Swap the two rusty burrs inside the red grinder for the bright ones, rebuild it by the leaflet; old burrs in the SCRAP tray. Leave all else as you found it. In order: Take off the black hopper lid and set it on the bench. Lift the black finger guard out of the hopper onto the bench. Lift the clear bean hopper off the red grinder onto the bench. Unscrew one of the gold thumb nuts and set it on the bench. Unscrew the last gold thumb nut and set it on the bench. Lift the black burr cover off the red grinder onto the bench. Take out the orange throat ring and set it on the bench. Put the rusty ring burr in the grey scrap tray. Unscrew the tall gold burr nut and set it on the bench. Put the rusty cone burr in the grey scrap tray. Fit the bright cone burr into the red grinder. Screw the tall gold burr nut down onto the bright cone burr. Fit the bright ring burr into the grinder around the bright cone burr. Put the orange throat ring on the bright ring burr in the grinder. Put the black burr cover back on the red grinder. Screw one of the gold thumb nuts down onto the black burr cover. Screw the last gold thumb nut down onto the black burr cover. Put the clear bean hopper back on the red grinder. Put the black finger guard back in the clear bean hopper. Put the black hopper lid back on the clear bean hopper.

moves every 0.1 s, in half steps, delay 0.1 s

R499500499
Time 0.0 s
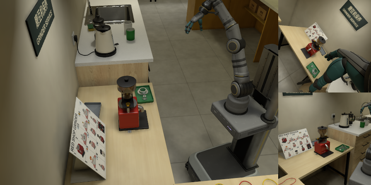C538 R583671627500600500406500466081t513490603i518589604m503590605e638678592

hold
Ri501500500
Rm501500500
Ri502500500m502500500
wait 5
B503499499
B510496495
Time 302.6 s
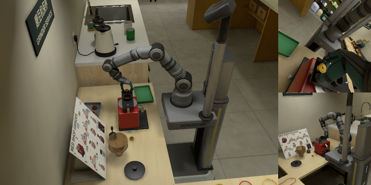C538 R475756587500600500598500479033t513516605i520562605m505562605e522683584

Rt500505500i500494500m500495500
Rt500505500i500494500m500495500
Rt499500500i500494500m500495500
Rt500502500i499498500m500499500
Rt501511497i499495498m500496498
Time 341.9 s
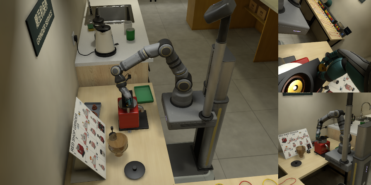C538 R478756553500600501527501404020t512522604i520554606m506555605e540672580

R497500500499652501500
R499500501500648500500
R499500501500644500500
R499500501500632500500
R499498501499614501500e566498474
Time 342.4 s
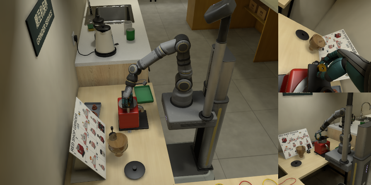C538 R478756553501600501429502430020t511522604i520554606m506555605e562667577

R499498501499598501500
R499498501500588503500
R497496500501586501500e539516409
R497496500501590501500t505522492
R499498501500594500500
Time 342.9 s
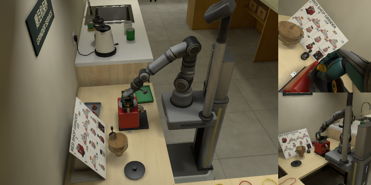C538 R478756553500600499400500492020t511522604i521554606m506555605e571669564

R499498501500608500500
R499500501500626500500
R499500501500642500500
R499500501500652500500
R499500501500654500500
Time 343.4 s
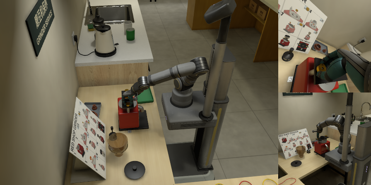C538 R478756553500600499428500569020t512522604i521554606m506555605e573689530

R500500503500654500500
R500500503500652500500
R501498501499652499500
R500498500499644499500
R500498500499632499500e386514527
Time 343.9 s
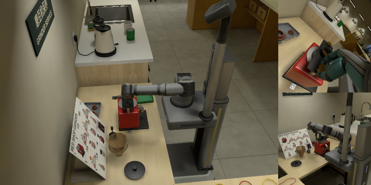C538 R478757553499600500528500596020t513522604i521554606m506555605e549705521

R500498500500616500500e405494539
R500498500500600500500e426474547
R500498500499584501500
R500496500497572500500
R500498500497564500500e465498524
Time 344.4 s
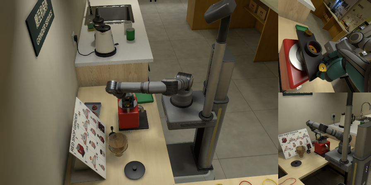C538 R478757553500600501587500550020t513522604i521554606m506555605e534704528

R500498500499558501500
R500498500499554501500e478488523
R500496500499548501500e485480525
R500496500499536501500
hold
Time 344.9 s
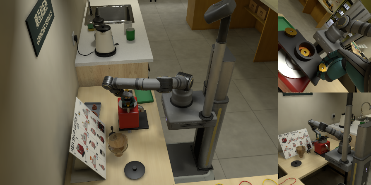C538 R478757553500600501599500512020t512522604i521554606m506555605e529702533

R500498500499508501500
Rt506522493i497488496
hold
hold
R500496500t504515496i499492498m500494498
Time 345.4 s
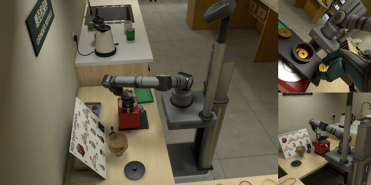C538 R478757553500600501600499506020t512522604i520554606m506555605e528702533

Rt500504499i500498499m500499499
R500494500t499500500i500501500m500501500
Rt500499500i500502500m500501500
R500492500t500499500i500502500m500502500
R499492501t500498500i500502500m500502500e503488506
R499486501t500494500i500508500m500507500e502482511
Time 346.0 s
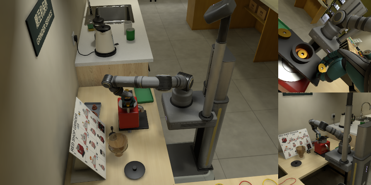C538 R479756553500600500600500506026t512519605i520557606m506557605e529701534

R499480501t501491500i500510500m500509500e504476516
R499470501t501494500e505470520
R500466503e505468523
R500474503e504474519
hold
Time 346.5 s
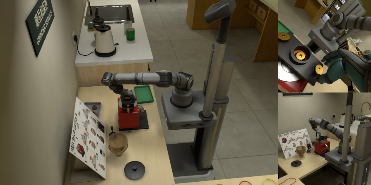C538 R478751553500600500600500506042t513512605i520567606m506566605e529696537

R499494501
hold
hold
hold
R500486494500486497500t500506500i500494500m500495500e504488510
R501474486502466496500e508474520
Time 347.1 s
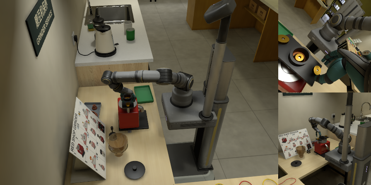C538 R478750553500600500600500506042t513512605i520567606m506566605e529695538

R500472470502436493500t500506500i500494500m500495500e514478512
R499480460503412492500t500505500i500495500m500495500e520490492
R498494450506396489500t500500499i499498500m499500500e528504474
R498504445508388488500t500506499i499495499m500497499e539504466
R499512443509384489500t500501500i500499500m500498500e551502464
